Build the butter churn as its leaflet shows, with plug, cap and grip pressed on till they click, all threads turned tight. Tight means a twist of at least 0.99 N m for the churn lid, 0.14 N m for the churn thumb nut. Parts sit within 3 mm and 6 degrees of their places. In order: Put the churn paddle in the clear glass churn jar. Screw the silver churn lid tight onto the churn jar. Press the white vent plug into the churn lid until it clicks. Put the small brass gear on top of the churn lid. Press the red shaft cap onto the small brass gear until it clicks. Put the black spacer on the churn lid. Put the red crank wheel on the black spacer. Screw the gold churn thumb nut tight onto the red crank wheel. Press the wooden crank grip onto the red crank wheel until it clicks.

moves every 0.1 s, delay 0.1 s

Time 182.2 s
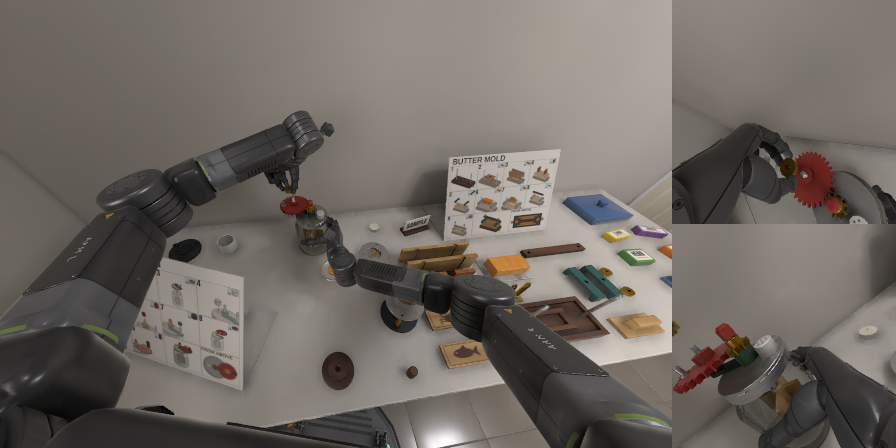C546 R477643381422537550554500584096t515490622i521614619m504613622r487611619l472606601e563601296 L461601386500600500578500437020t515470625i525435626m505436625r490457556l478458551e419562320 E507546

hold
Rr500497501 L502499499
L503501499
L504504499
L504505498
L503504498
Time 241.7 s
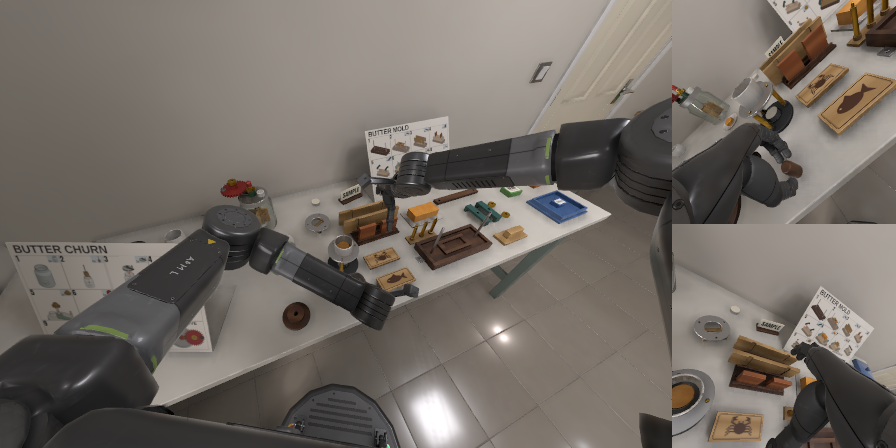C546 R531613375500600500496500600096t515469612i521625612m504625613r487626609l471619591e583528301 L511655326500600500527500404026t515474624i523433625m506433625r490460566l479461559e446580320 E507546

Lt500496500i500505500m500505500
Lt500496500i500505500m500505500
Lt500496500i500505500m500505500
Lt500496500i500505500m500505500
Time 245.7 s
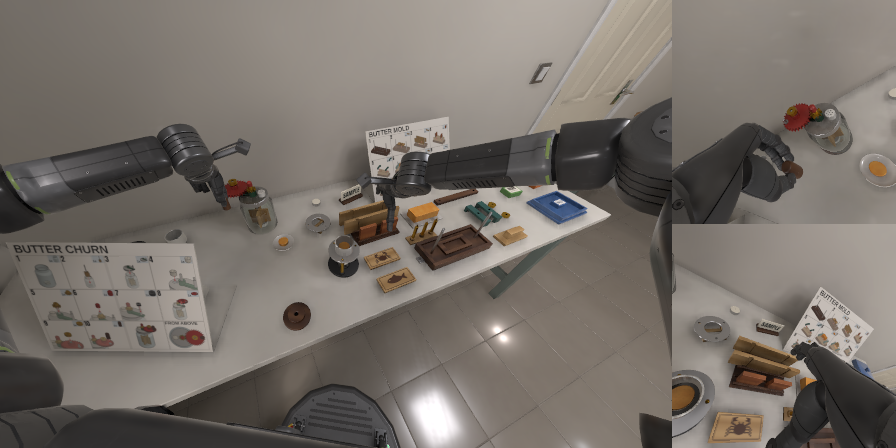C546 R531613375500600500496500600096t515469612i521625612m504625613r487626609l471619591e584527301 L416600374500600500552500415010t515467624i524441626m506444625r490457556l478458551e377546291 E507546

L470496551501496500500
L471498549501496500500
L473498546501497501500
L480498536501497501500
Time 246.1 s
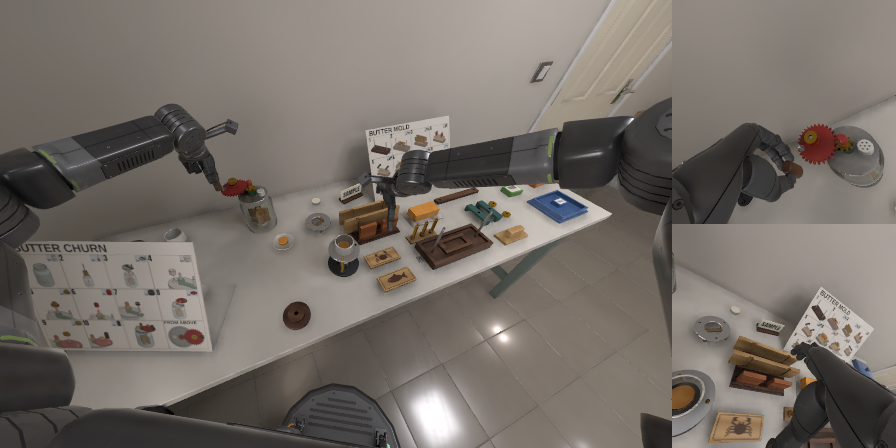C546 R531612375500600500496500600096t515469612i521625612m504625613r487626609l471619591e584527301 L401599396501600500557499418010t515467624i525441625m506444625r490457556l478458551e386547301 E507546

L487498525
L495499512
hold
hold
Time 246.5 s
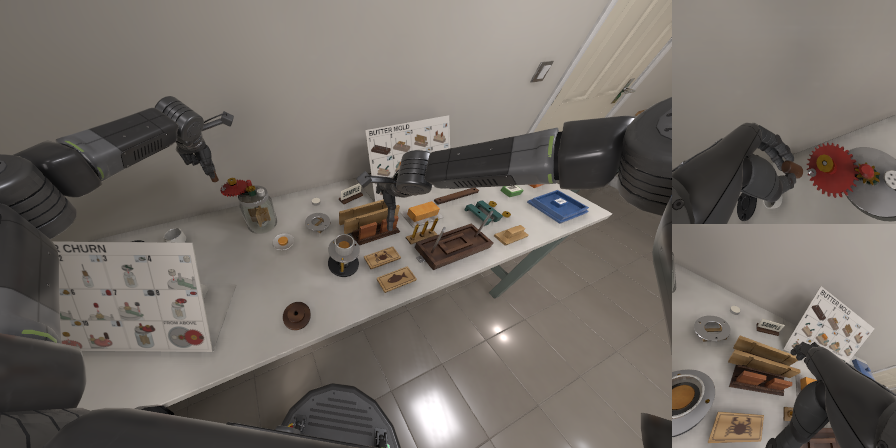C546 R531613375500600500496500600096t515469612i521625612m504625613r487626609l471619591e584527301 L397599403500600500558500419010t515467624i525441625m506444625r490457556l478458551e391547305 E507546

L502498498
hold
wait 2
L503498499
hold
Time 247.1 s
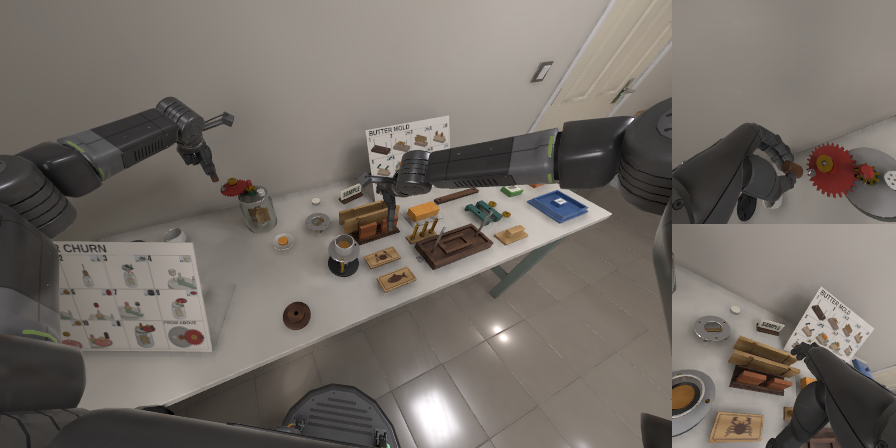C546 R531613375500600500496500600096t515469612i521625612m504625613r487626609l471619591e584527301 L397599403500600500558500419010t515467624i525441625m506444625r490457556l478458551e391547305 E507546

hold
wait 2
L502500499
L504503500
L504504500500500501500
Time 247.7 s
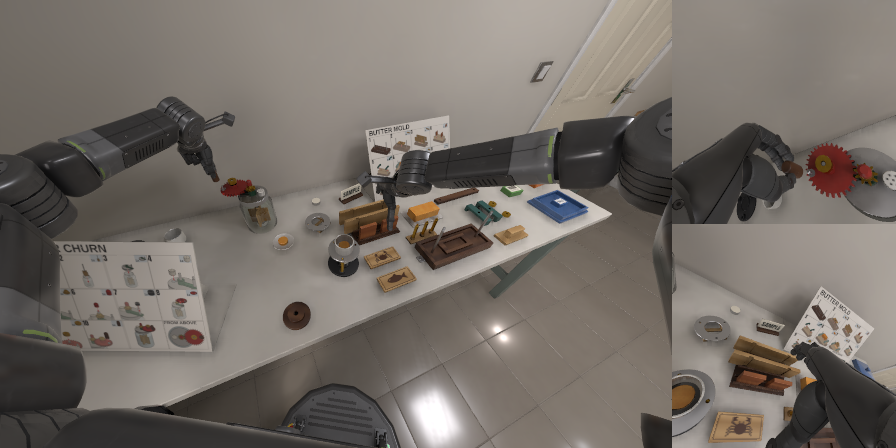C546 R531613375500600500496500600096t515469612i521625612m504625613r487626609l471619591e584527301 L398599403500600500558500419010t515467624i525441625m506444625r490457556l478458551e391547305 E507546

L504504500
L504503500500500501500t503486495i497511496m500503498
L504504500500500501500e504499502
L503504500
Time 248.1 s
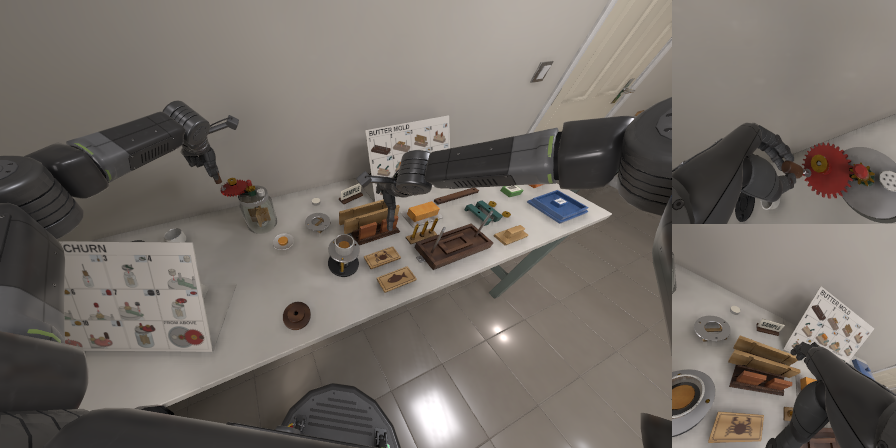C546 R531613375500600500496500600096t515469612i521625612m504625613r487626609l471619591e584527301 L399601403499600500558501419010t515467624i524441625m506443625r490457556l478458551e392548306 E507546

L503504500
L503504500500500501500
L502504499
L501505499t502490498i498508497m501501500
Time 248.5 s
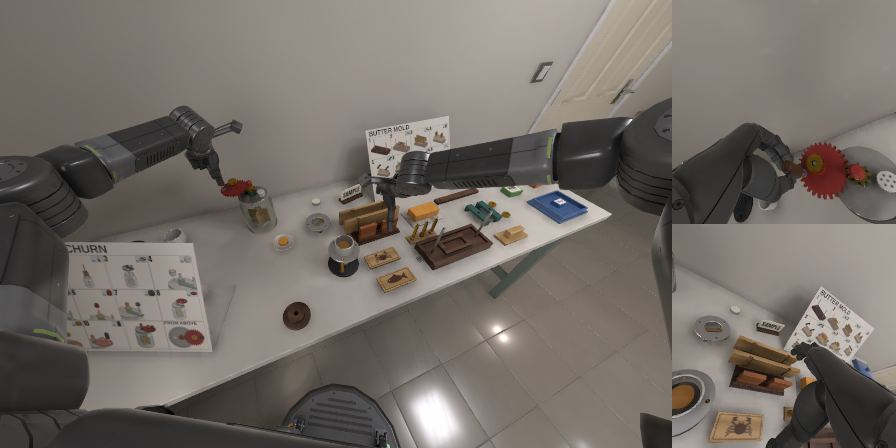C546 R531613375500600500496500600096t515469612i521625612m504625613r487626609l471619591e584528301 L400604404498600500558501419011t515468624i524440625m506443624r490457556l478458551e393549307 E507546

L501505498
L501505499
L501504499
L501504499
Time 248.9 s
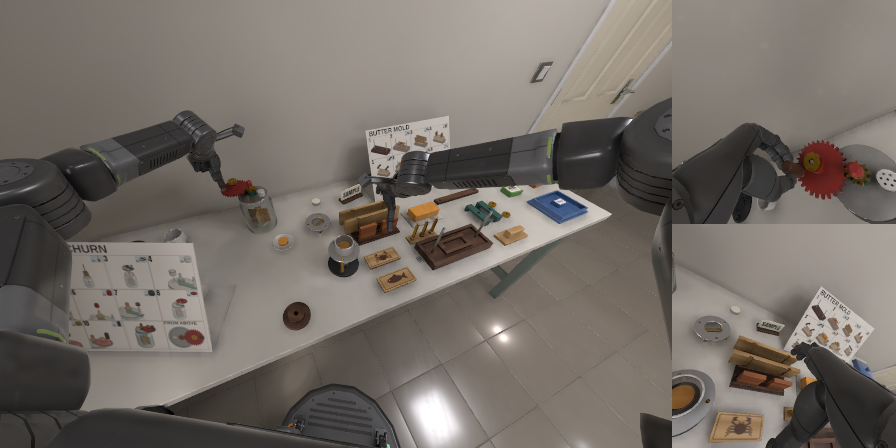C546 R531613375500600500496500600096t515469612i521625612m504625613r487626609l471619591e584528301 L400607404498600500558501419011t516468625i523440625m507443625r490457556l478458551e393550307 E507546

L501504499
L501504498
L501502498
L502501498
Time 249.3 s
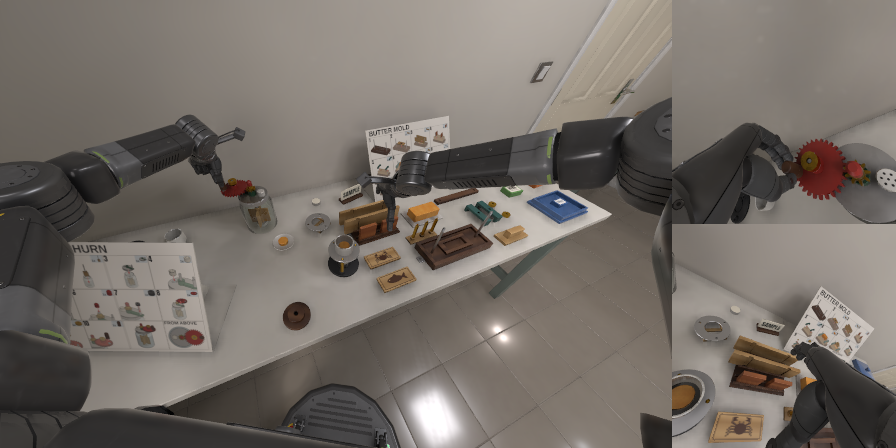C546 R531613375500600500496500600096t515469612i521625612m504625613r487626609l471619591e584528301 L400608404498600500558502419011t516468625i523440625m507443625r490457556l478458551e393551307 E507546

Lt501488496i499510497m500503499
L501499499t501486496
hold
Li498511496m499504498
